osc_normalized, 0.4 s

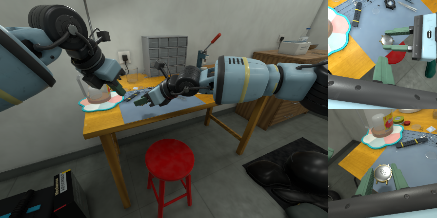R 734 -139 808, 66 56 -50, 65 -76 0, 38. L 695 -68 873, 34 -44 -83, -79 -61 0, 0. Camera 285 -36 1046, 78 -35 -52, -41 -91 0

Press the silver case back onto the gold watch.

[-0.030, 0.232, 0.050, -0.002, 0.004, 0.113, 0.99, 0.062, -0.019, -0.032, 0.024, 0.016, 0.064, 1.00]
